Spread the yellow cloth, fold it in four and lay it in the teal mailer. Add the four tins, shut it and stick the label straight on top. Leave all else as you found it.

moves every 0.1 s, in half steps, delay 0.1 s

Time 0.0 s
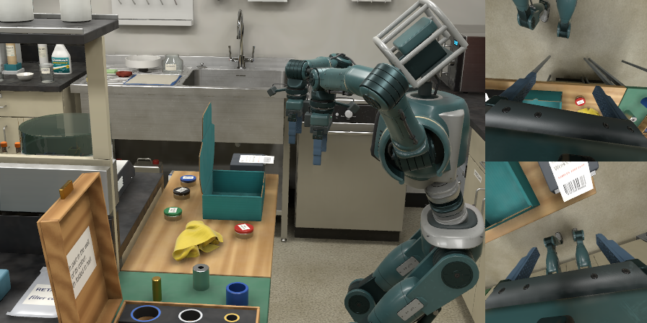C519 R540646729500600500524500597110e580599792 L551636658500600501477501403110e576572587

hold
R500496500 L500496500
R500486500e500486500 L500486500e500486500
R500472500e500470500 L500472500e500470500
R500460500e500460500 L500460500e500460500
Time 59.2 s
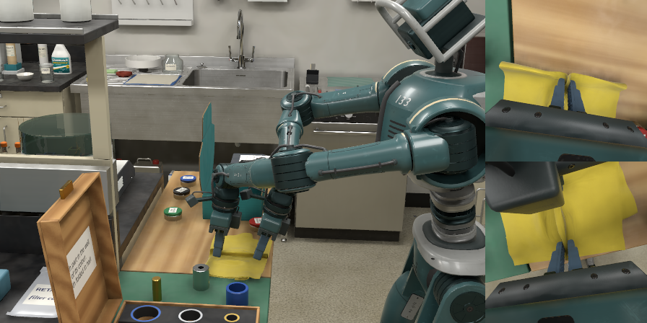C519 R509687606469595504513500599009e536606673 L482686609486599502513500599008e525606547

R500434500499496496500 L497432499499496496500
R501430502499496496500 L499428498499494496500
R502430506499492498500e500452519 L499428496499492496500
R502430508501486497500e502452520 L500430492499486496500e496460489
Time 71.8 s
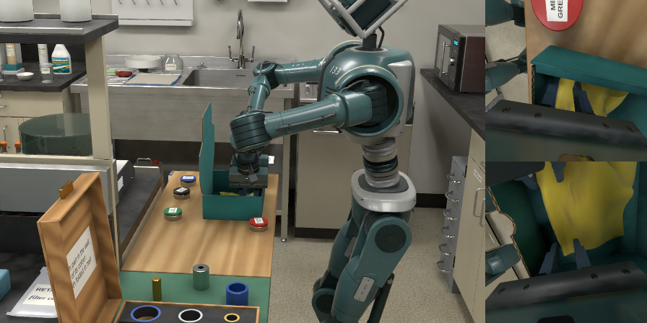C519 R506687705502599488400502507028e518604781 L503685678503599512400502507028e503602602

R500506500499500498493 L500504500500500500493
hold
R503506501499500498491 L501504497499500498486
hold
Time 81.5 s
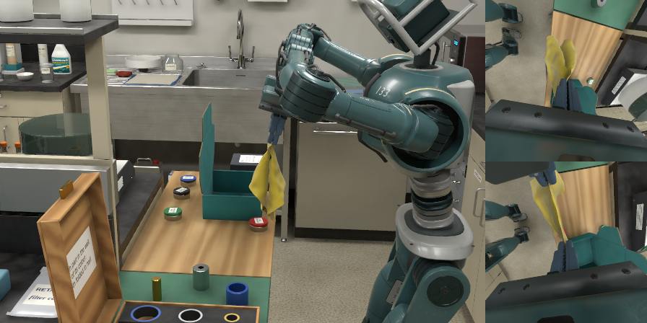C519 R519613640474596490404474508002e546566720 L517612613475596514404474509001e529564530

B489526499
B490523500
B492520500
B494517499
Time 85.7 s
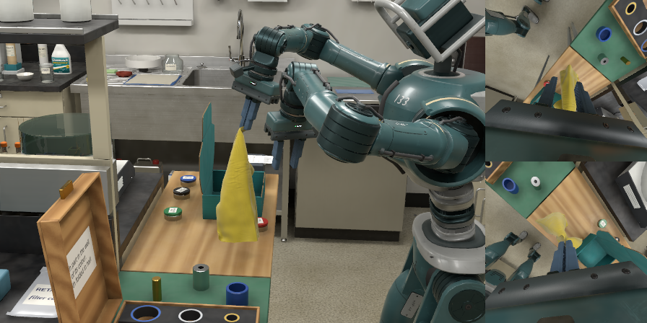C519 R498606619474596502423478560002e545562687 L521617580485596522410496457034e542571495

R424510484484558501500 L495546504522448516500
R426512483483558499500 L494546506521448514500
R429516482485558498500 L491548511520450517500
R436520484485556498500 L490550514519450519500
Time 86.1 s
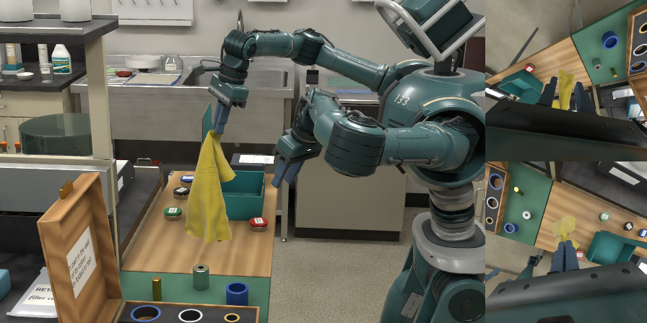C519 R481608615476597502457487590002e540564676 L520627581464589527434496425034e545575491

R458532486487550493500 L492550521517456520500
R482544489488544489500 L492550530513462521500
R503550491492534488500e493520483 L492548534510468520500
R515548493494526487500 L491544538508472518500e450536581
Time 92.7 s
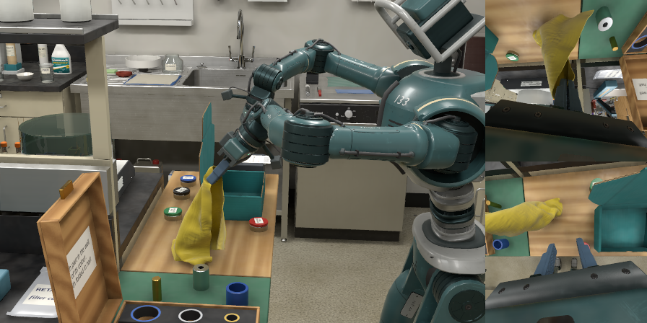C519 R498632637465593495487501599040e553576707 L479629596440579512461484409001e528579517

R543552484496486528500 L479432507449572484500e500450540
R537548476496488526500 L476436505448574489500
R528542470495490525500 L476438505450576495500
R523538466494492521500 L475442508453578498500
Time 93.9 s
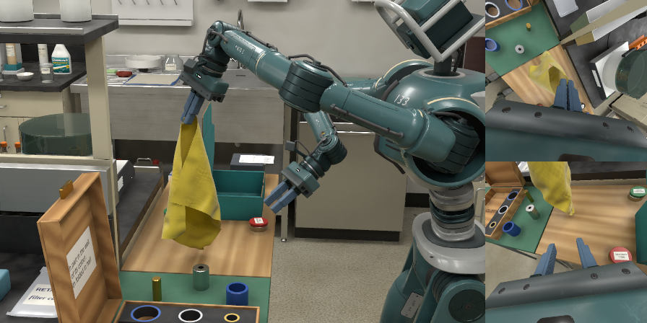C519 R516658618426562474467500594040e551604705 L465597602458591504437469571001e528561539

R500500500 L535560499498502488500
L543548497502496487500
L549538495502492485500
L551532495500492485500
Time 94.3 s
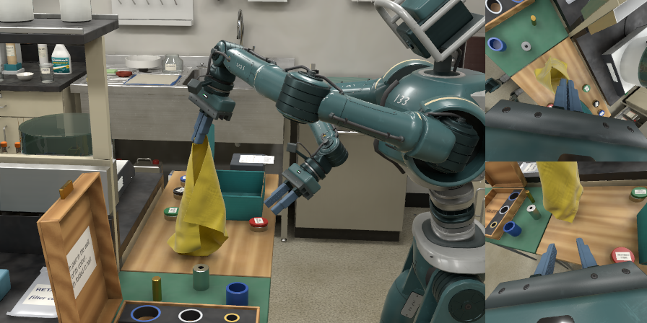C519 R517659617426562474466500594040e551604704 L472609603466594503439475575001e527566535

L549530497500492485500
L539522496501494489500
L518510498
hold
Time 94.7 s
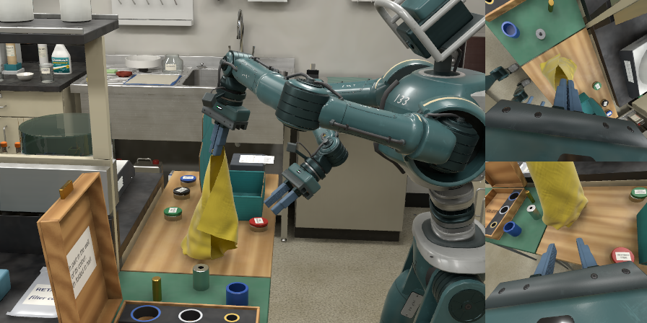C519 R517659617426562474466500594040e551604704 L482616602475597502432481571001e526568532

L500500500499500498500
hold
hold
hold
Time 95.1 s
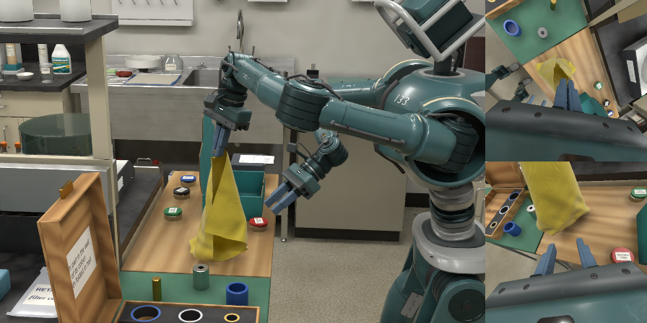C519 R516659617426562474466500594040e551604704 L483616602476597502432481571001e526569532

hold
hold
hold
hold
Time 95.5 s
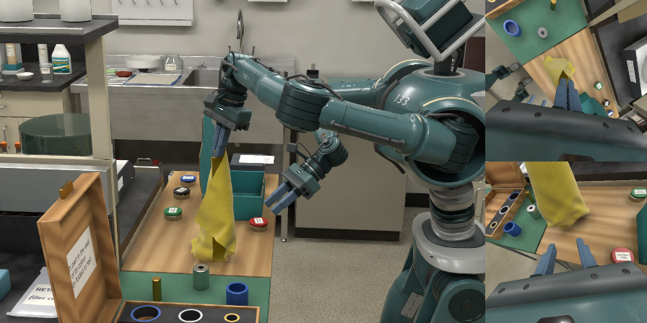C519 R516659617426562474466500594040e551604704 L483616602476597502432481571001e526569532

hold
hold
hold
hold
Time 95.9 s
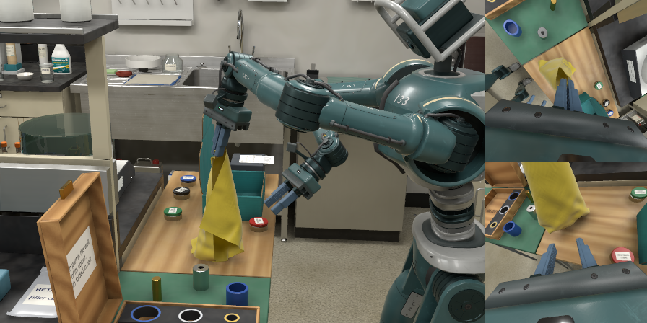C519 R516659617426562474466500594040e551604704 L483616602476597502432481571001e526569532

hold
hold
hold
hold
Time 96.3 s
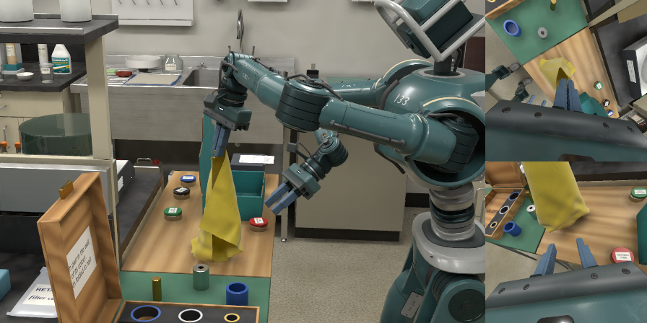C519 R517659617426562474466500594040e551604704 L483616602476597502432481571001e526569532

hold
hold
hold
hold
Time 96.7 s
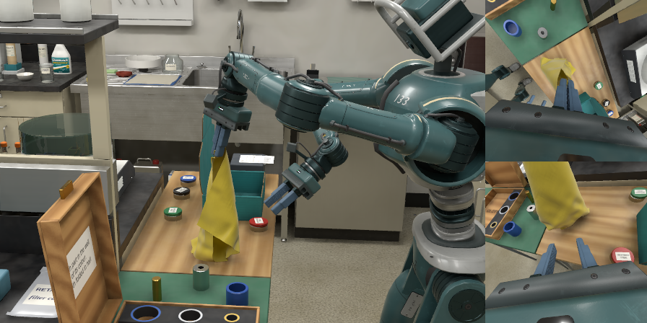C519 R516659617426562474466500594040e551604704 L483616602476597502432481571001e526569532

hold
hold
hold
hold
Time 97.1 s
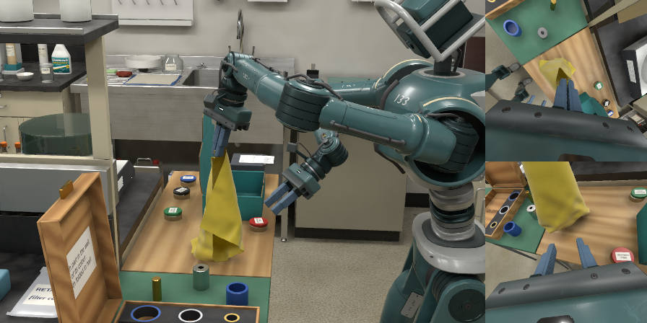C519 R516659617426562474466500594040e551604704 L483616602476597502432481571001e526569532

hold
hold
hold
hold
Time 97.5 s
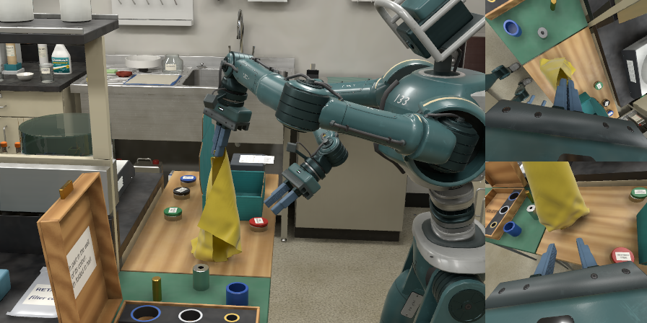C519 R516659617426562474466500594040e551604704 L483616602476597502432481571001e526569532

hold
L487470493504482499500
L476440489508466500500e510470505
L472426486510458499500
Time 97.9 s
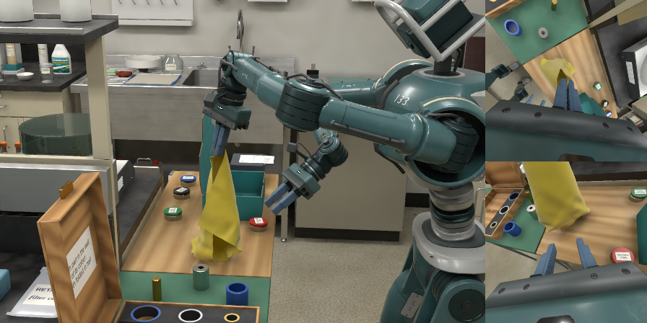C519 R516659617426562474466500594040e551604704 L482614601476597502428481567001e527568532

L472426486512452498500
L475438487515438500500
L479454488518424498500
L484472490520418498500e507484508
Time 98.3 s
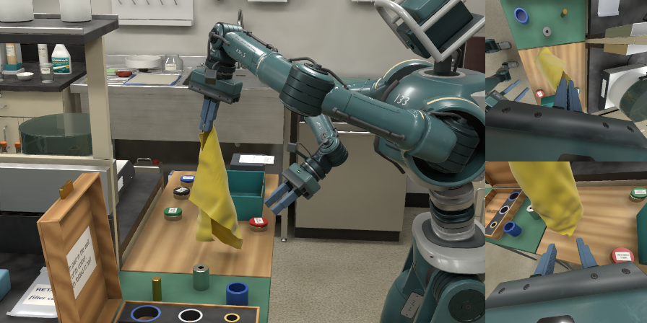C519 R516659617426562474466500594040e551604704 L476598598476597502408476532001e529561535

L487482492520414498500e506486506
L489490491521410500500e504490501
L491492492523410499500e504492499
L492494494523412499500e504494499
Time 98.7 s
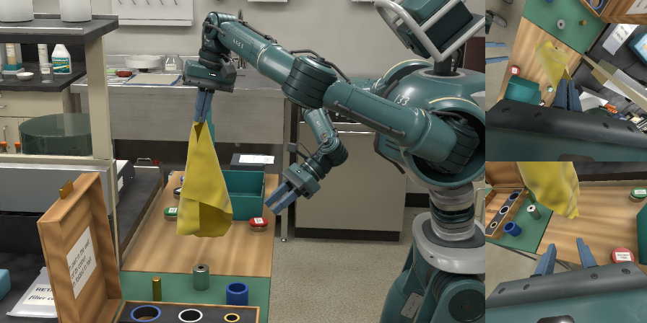C519 R516658617426562474466500594040e551604704 L473593596476597502409478466001e530558536

L492496494522410497500e503496501
L494498495522410497500e503496501
L496500495522412497500
L496500495523412499500
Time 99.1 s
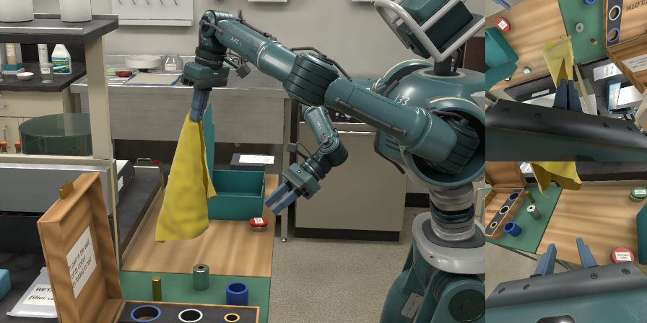C519 R516659617426562474466500594040e551604704 L471592595476597502451490413001e530557537

L496500495523410499500
L497500497522410497500e504492501
L499502496522410497500
L499502498520412498500
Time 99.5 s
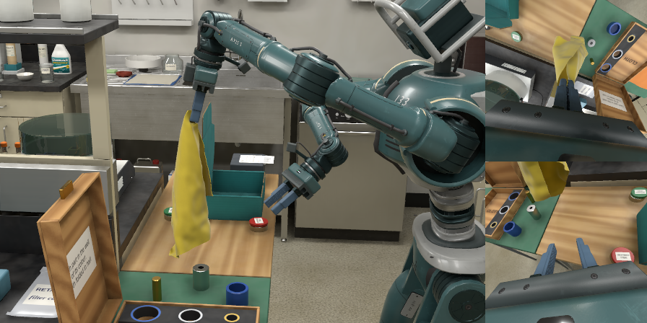C519 R516659617426562474466500594040e551604704 L470593593476597503517507402001e531557536

L499504496520412498500
L499508498520414498500e503494497
L501510497520422498500e503492495
L502512499516434499500
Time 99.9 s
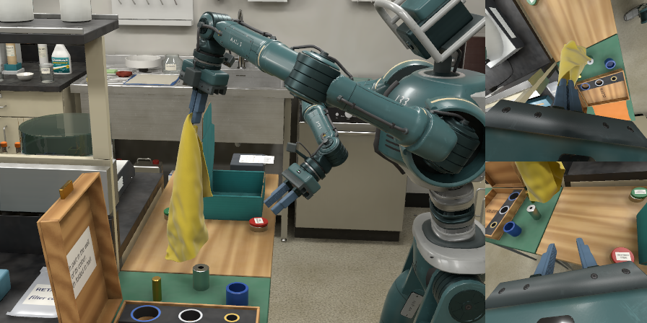C519 R516658617426562474466500594040e551604704 L470594593476597502574519436001e531556536

L500518500512446498500
L503532501510458497500
L506544505507466496500
L507548510507474496500
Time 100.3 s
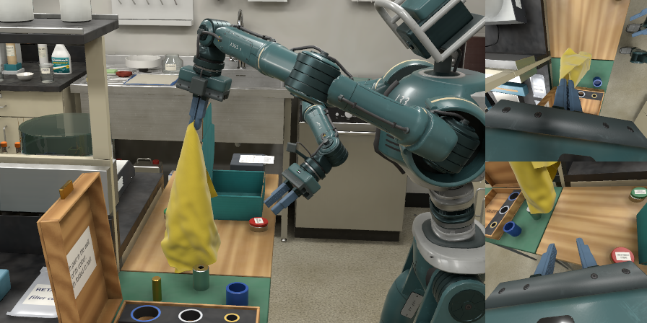C519 R516659617426562474466500594040e551604704 L471598593477597502594523474001e531557535

L511546515505484496500
L517542520501494496500
L521536527499502496500e496506514
L525532532499508496500
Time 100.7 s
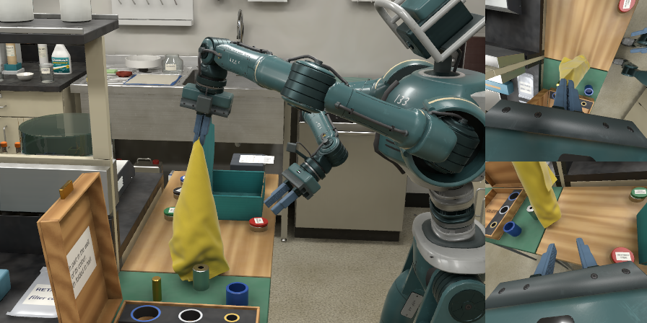C519 R516659617426562474466500594040e551604704 L473608596480598502597520487001e529561535

L525530532497510499500
L525532532497510499500
L523530528499510496500
L514518519499506498500
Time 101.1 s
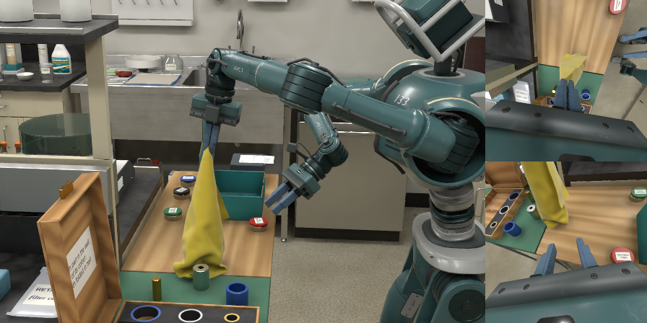C519 R517659617426562474466500594040e551604704 L478616603482598501596518481001e528562538

hold
hold
hold
hold
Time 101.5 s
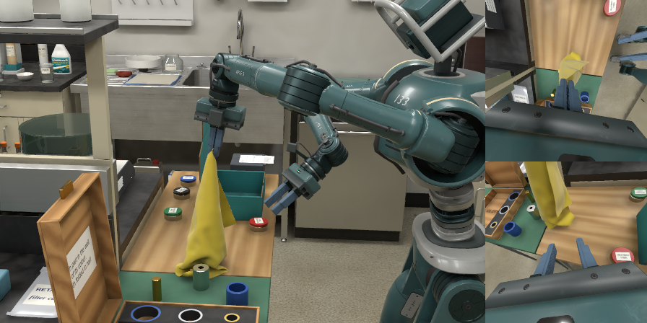C519 R517659617426562474466500594040e551604704 L480618606482598502596518478001e528563540

hold
hold
hold
hold
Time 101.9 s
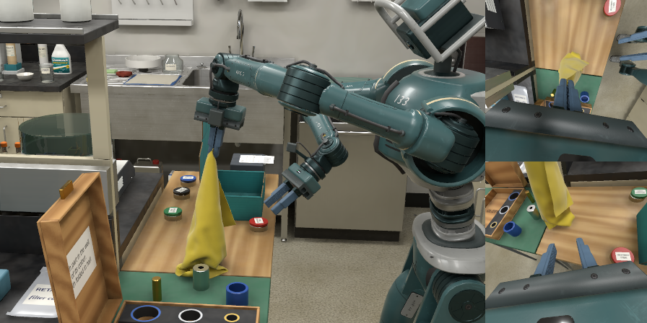C519 R516659617426562474466500594040e551604704 L480618606482598502596518478001e528563540

hold
hold
hold
hold
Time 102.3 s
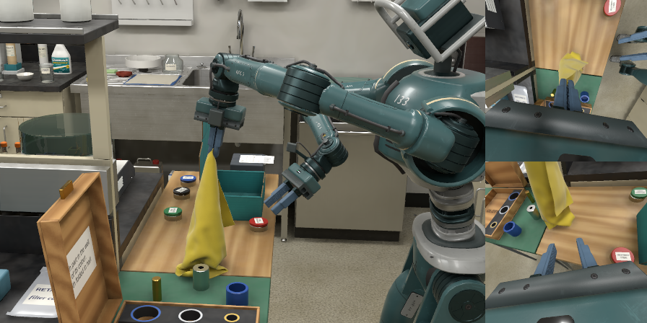C519 R516659617426562474466500594040e551604704 L480618606482598502596518478001e528563540

hold
hold
hold
hold
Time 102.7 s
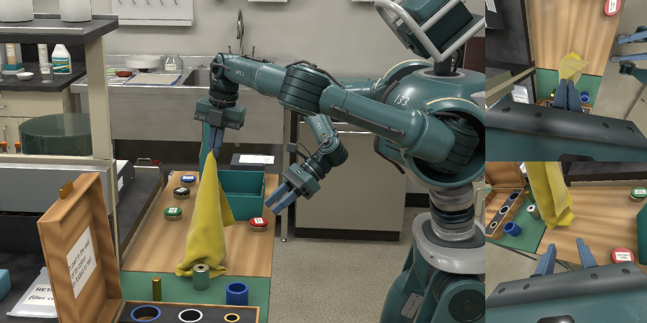C519 R516659617426562474466500594040e551604704 L480618606482598502596518478001e528563540

R476508482503510503496
R451514463506520506500e454520426
R442516455507524508500e452520412 L499500498
R439514458507524508500
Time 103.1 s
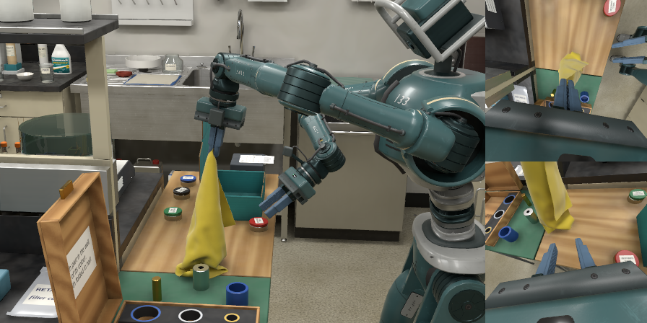C519 R511660613423561481473497596036e546607696 L480618606482598502596518478001e528563540

R443510472506518505500
R449506484503512503500
R456502495503508503500
R461500497
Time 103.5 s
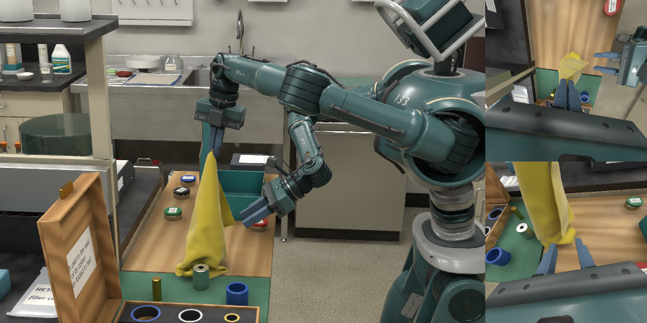C519 R498663607418557495488492599036e540610682 L480618606482598502596518478001e528563540

R461498497e495488497
R464498499
R479500498
R494500500
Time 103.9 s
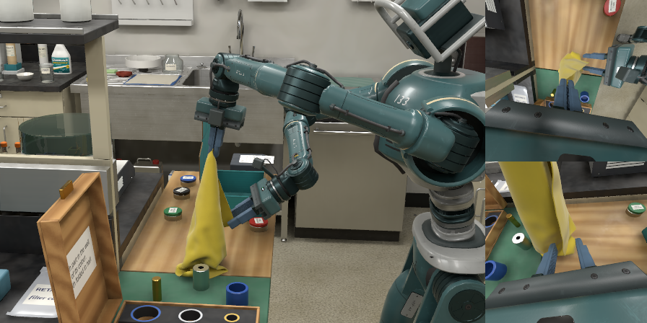C519 R490663606418557496489491599036e539609680 L480618606482598502596518478001e528563540

hold
R500500500498500501464
R500500500
hold
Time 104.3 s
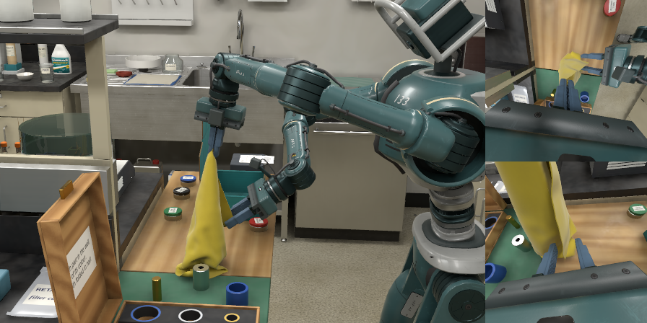C519 R489663606418557496489491599031e539609680 L480618606482598502596518478001e528563540

hold
hold
hold
hold
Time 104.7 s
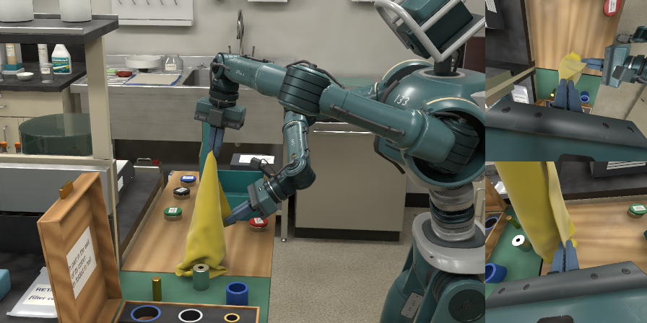C519 R489663606418557496489492599002e539609681 L480618606482598502596518478001e528563540

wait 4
R514494506506494494500 L508498491494528500500
R531488511513488488500 L514494485488556502500
R541482517516484484500 L519490479486574502500e504492474
R544480520518484484500 L521488474484584501500e508488470
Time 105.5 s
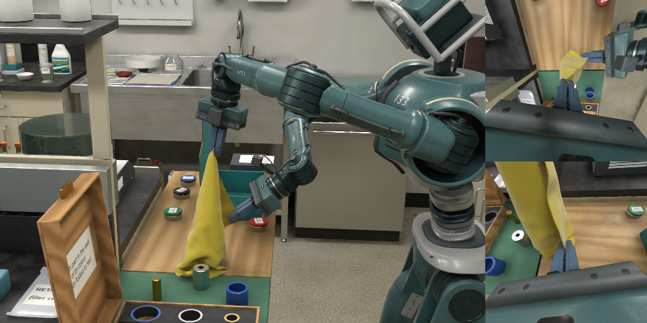C519 R492661607421561495484488598002e539607683 L482617604482598501589517458001e528563537

R545476524517484482500 L521490474482586502500
R543472524517482482500e506452525 L522490476480588502500
R542466527519482481500 L522488476480588502500
R541462529519482481500 L521488474482588502500
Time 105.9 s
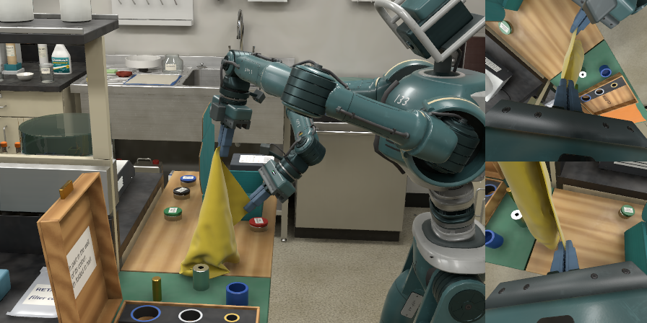C519 R502656612430571494469478593002e540598689 L487615599481598500544508411001e529562531

R536458529517482482500 L523490474480588502500
R530454528518484484500 L524490476479588500500e510494472
R526448530520482483500 L522488476479588500500e511492474
R523444528519482481500 L521490474479588500500e510498472
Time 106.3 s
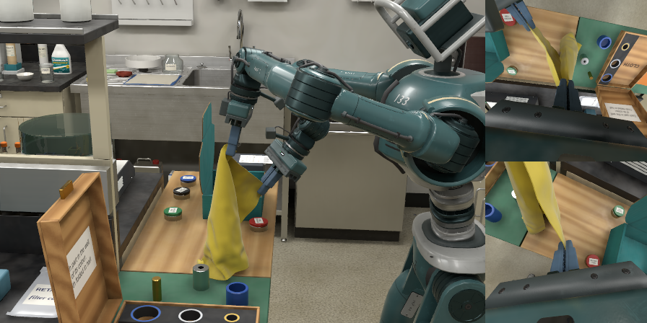C519 R510646619441580496454470584002e543587695 L492613593478598499478494403001e531561524

R517440526519482481500 L521490474477588501500e510500472
R512436524521482481500 L523488474477586501500e510500472
R509426522523480478500 L526486471477586501500e513498469
R506418519524476476500 L530486468477586501500e516498464
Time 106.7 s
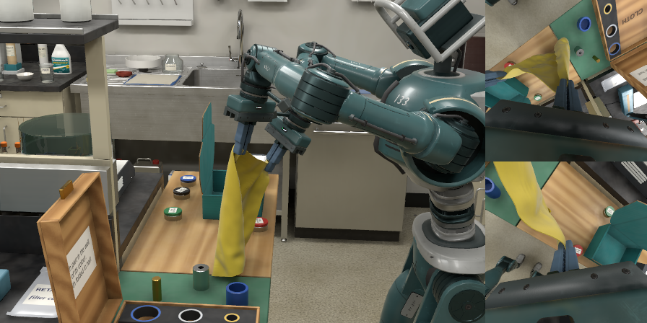C519 R514633625453588502438466571002e547575699 L497610587476597497423480439001e533561517

R503410516530474474500 L537486463477582501500e520496458
R507410508529472472500 L546488458480572502500
R528436502523478478500 L557498461485552500500
R548472500515486487500 L568508468492532500500
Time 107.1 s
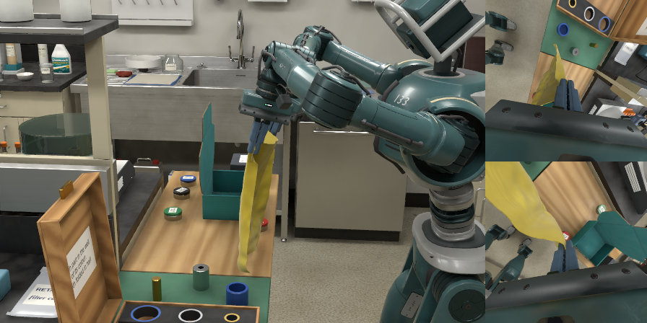C519 R515613629470595513420468550002e549563695 L505607579473596497404473498001e538560508

R561500500508492493500 L569516479496514499500
R560514498 L562518485497504499500
R537514499 L535512491
L510506497
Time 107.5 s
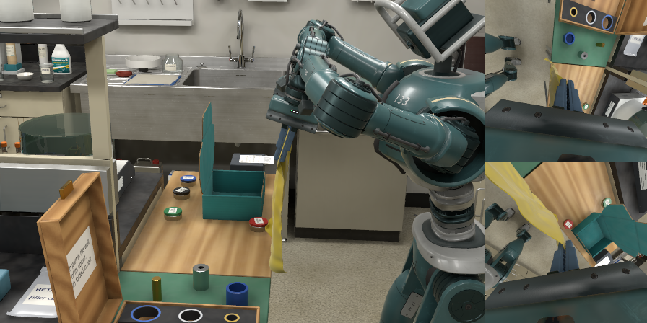C519 R527611628475595518415469542002e549560694 L520610574472596497405473514001e542562501

L500502500
hold
hold
hold
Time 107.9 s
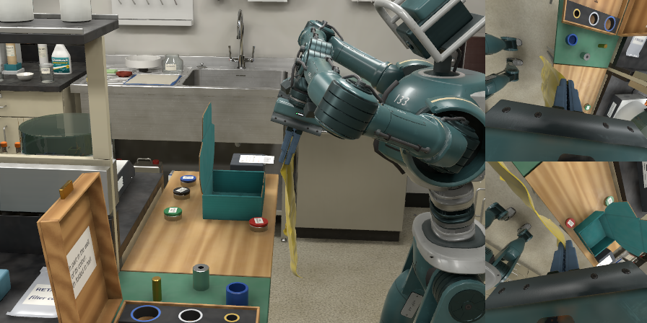C519 R529612628475595518415470543002e549560694 L521611574472596497405473514001e542562500

hold
hold
hold
hold
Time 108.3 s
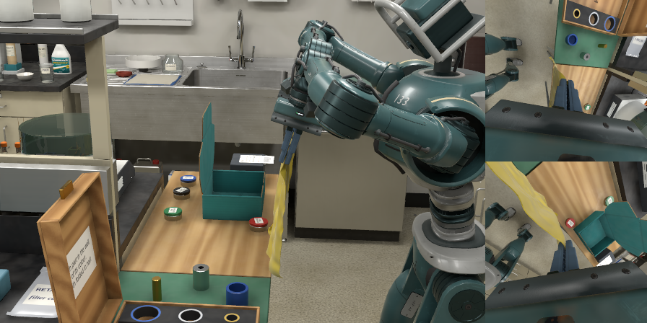C519 R529612628475595518415470543002e549560694 L521611574472596497405473514001e542562500

hold
hold
hold
hold
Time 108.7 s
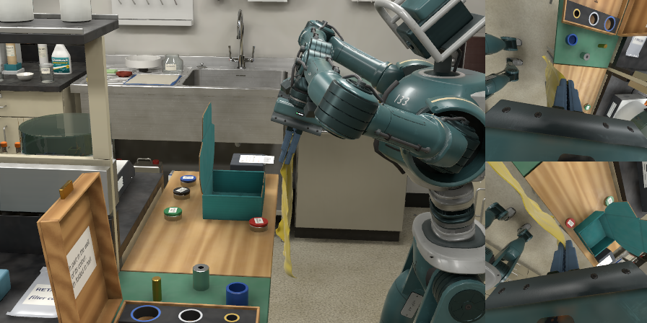C519 R529612628475595518415470543002e549560694 L521611574472596497405473514001e542562500

hold
hold
hold
hold
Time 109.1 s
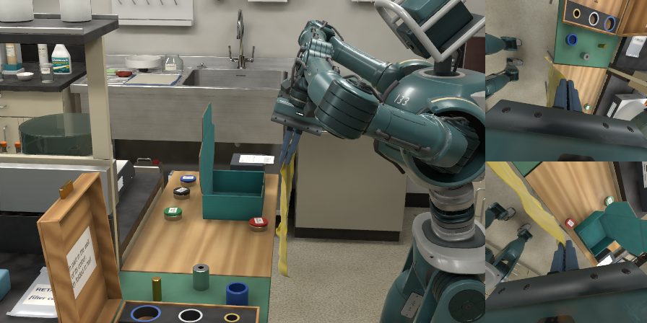C519 R529612628475595518415470543002e549560694 L521611574472596497405473514001e542562500

hold
hold
hold
hold
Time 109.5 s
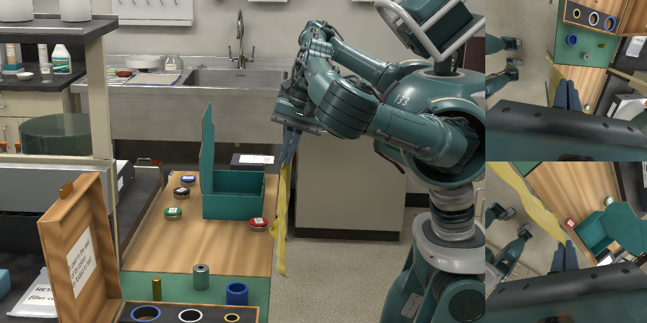C519 R529612628475595518415470543002e549560694 L521611574472596497405473514001e542562500

R514528498498500494500e498506501 L512526498503502495500
R524558497499500490500 L522556497503502491500
R514576498497500490500 L516576497503500491500e493532490
R498586501498500492500 L502586499502500493500e489534493
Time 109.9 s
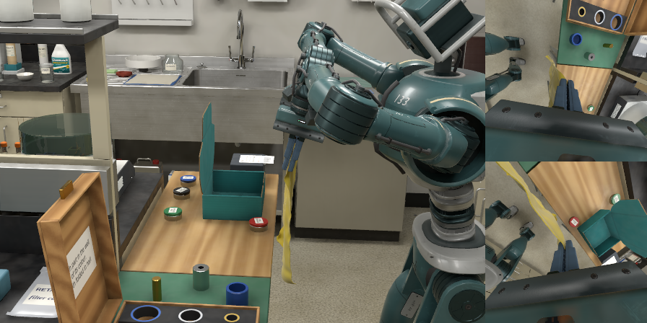C519 R531618628479596518414473543002e548562694 L523617573476597498404476514001e541565499

R484590503 L486588502
R474586504 L476586503
R460578506 L462578506502502499500
R446570508499500498500 L448570508501502497500
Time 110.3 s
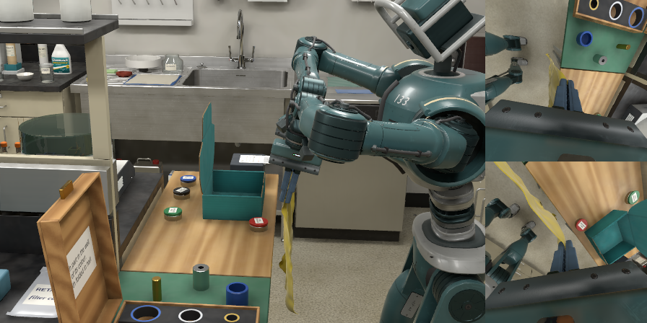C519 R529637629482597517413476543002e545573694 L521636573479598499403479514001e538574500

R434562510 L436560510499500498500
R426554511499500498500e491528492 L430554511499500498500e479522527
R424550511e490526488 L426550512
R424550511498502501500e488530483 L426550512
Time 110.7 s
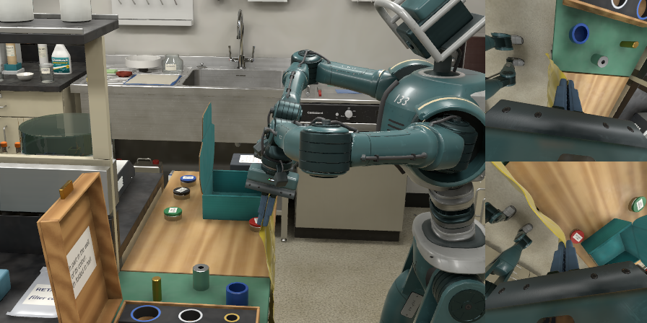C519 R515652631484597517413478543002e542581693 L508650575481598499403481514001e534581504

R424550511499506504500e487530479 L424550511501500502500
R422548512500508508500e485530473 L422548512502500506500
R420548512501510510500e485530473 L424548511502500508500
R420546512502512512500e486530469 L422548512501500510500e493518517
